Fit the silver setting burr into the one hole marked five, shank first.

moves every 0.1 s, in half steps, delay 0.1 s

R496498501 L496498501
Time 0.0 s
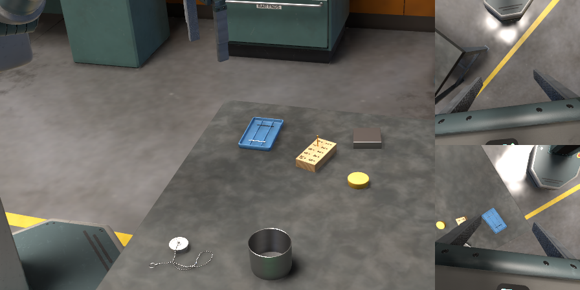C532 R477659605500600500453500588128e424570542 L473660710500600500452500588128e405605760

R496500501 L496502501
R496510501e505514502 L496510501e502516495
R496524501e505528502 L496526501e502530495
R496542501e505544502 L498542501e502546495
R498556501e508554503 L498556501e503558497
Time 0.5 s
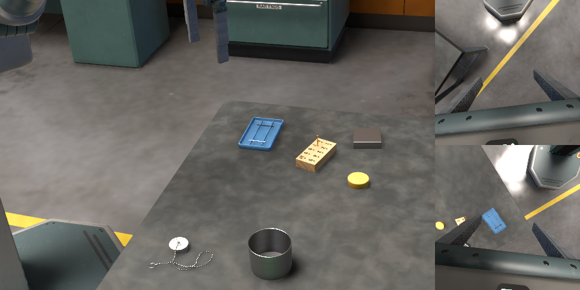C532 R477662605499600500453499588128e424573542 L473662711499600500452500588128e405608760

R498564501e508560503 L498564501e503562497
R498564501e507562502 L496564501e503566497
R496560500e505562502 L496560501e503564497
R496558500e505560502 L496558500e503562497
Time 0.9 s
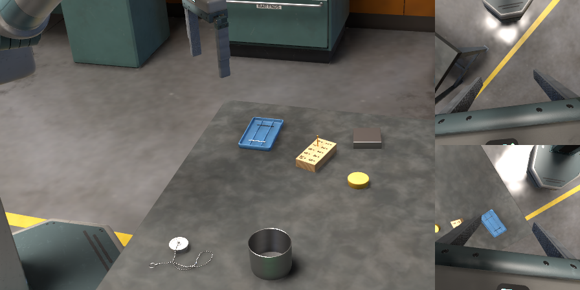C532 R477672605499600500453499588128e425583542 L473672711499600500452500588128e405617760

R496552500e503558503 L496554500e502558495
R498554501e503558503 L496554501e502558495
R498556501e506560504 L498556501e502562495
R498554501e503558503 L498554501e502560495
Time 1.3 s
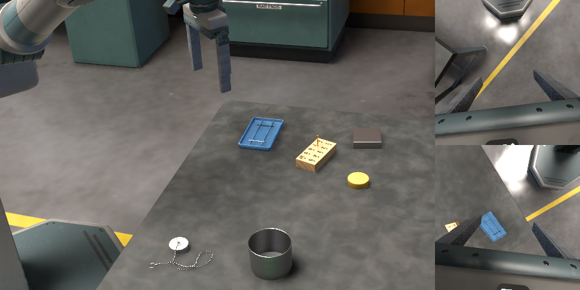C532 R477681605499600500453499588128e424592542 L473681710500600500452500588128e405626760

R498556501e505558502 L498556501e502562495
R496552501e503558503 L496554501e502558495
R496556501e505560502 L496556501e503562497
R496554501e503558503 L496554501e503560497
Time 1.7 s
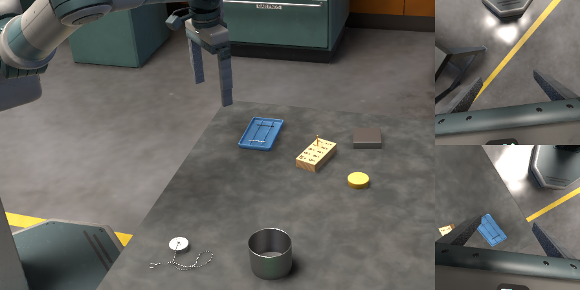C532 R477690605499600500453499588128e425601542 L473690710499600500452500588128e405635760

R498552501e503558503 L496552501e502558495
R498544501e500556504 L498544501e502554493
R498530501e501542502 L498530501
L497516499
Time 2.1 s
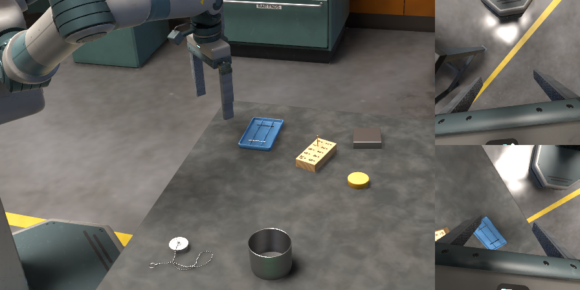C532 R477698605499600500453499588128e424609542 L473699711499600500452500588128e405644760

hold
L496502500
hold
hold
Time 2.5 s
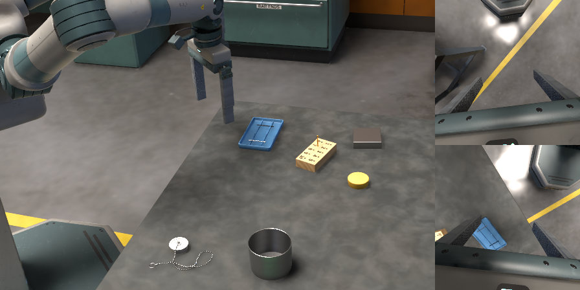C532 R477699605499600500453499588128e424610542 L473700710500600500452500588128e405644760

hold
hold
R512504493500510511479
R527508486500522522460
R539514479499532530469
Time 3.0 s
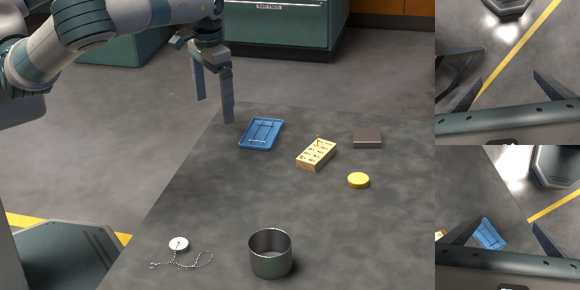C532 R478699605497600500455498589101e426610543 L473700710500600500452500588128e405644760

R543516479498536533476
R543518479496536536500
R542516480496536536479
R540516481496536536500
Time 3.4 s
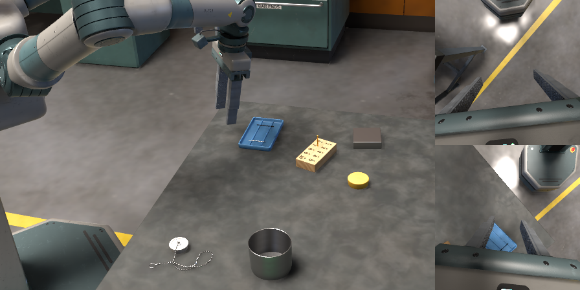C532 R485702601479598501473493596049e436612551 L473700710500600500452500588128e405644760

R538516481498536535479
R535516485498536535500
R533516485498538535500
R531516486496538536500
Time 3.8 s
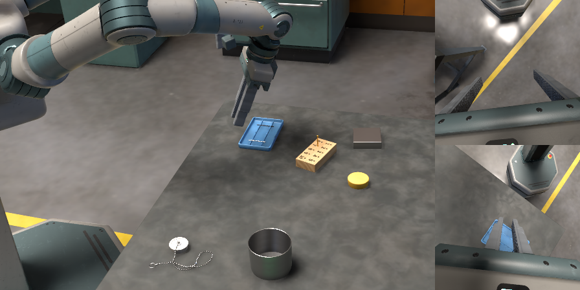C532 R492705598461592506494491599022e446618560 L473700710500600500452500588128e405644760

R532516488496538534500
R528516489496536534500
R526518490498536535500
R524518491498536535500
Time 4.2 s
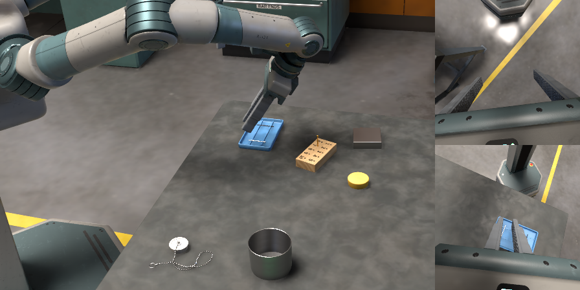C532 R497708596446583513515494599022e456626568 L473700710500600500452500588128e405644760

R521516492498534533500e558596540
R513512495498526524500
hold
hold
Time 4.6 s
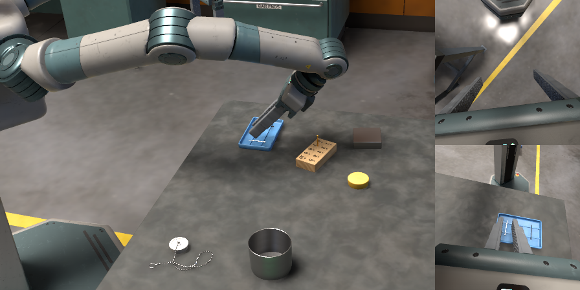C532 R501710595436573523532499595022e462637572 L473700710499600500452500588128e405644760

hold
hold
hold
hold
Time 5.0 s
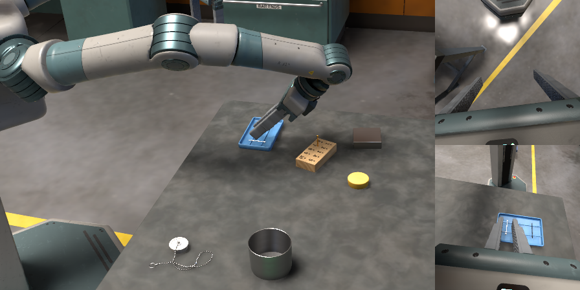C532 R501711595435572524534499594022e462638572 L473700710499600500452500588128e405644760

hold
R496496500
R494494500
hold
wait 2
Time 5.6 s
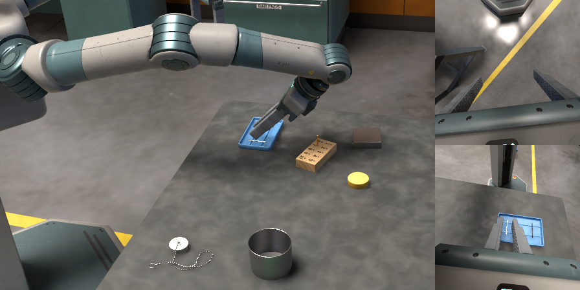C532 R500710595435572524534499594022e462638571 L473700710499600500452500588128e405644760

hold
R499508503498500501494
R501518502
R501526502
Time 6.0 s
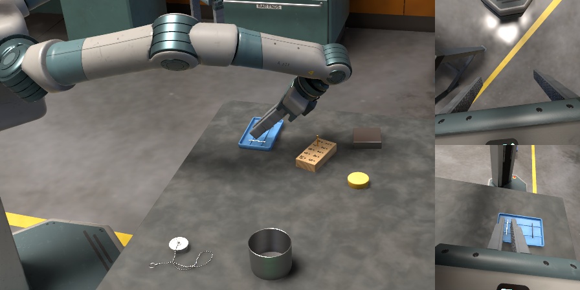C532 R501711595435572523534500594016e462639572 L473700710499600500452500588128e405644760

R501524502
R498518501
R498512501500500500500
hold
